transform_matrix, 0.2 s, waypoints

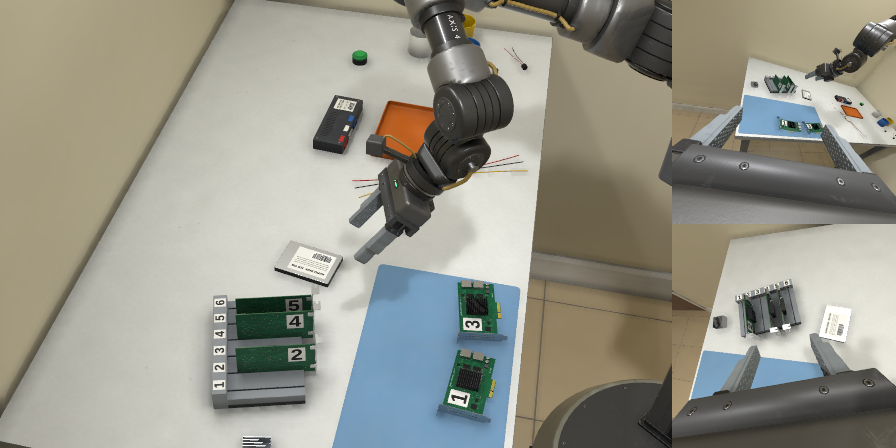R 524 -410 193, 53 -33 -78, -60 -80 -7, 70. L 487 104 318, 33 -88 -35, -91 -39 13, 110. Camera 1195 283 1178, -47 -53 -71, -75 66 1
right matrix: 0.603 -0.595 0.531 0.524 -0.500 -0.801 -0.330 -0.410 0.622 -0.067 -0.780 0.193; gripper: 0.070
left matrix: 0.252 -0.910 0.329 0.487 -0.271 -0.393 -0.879 0.104 0.929 0.132 -0.346 0.318; gripper: 0.110

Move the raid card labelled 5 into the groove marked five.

right matrix: 0.603 -0.596 0.531 0.522 -0.507 -0.800 -0.322 -0.409 0.616 -0.076 -0.784 0.197
left matrix: 0.253 -0.910 0.329 0.487 -0.272 -0.393 -0.878 0.103 0.929 0.132 -0.347 0.318
